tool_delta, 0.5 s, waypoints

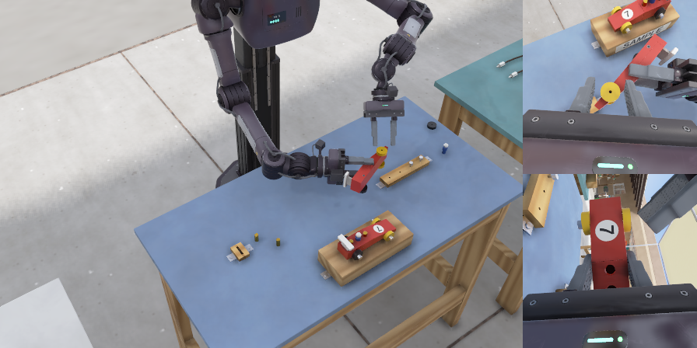R 286 1266 1200, 100 0 -6, 0 -100 0, 44. L 330 1202 1244, 1 75 -66, -100 0 -2, 41. Base. Camera 1396, -2 73 68, 100 3 0

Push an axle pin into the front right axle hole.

R500500500500500500490 L457423485517496479490 B500500500
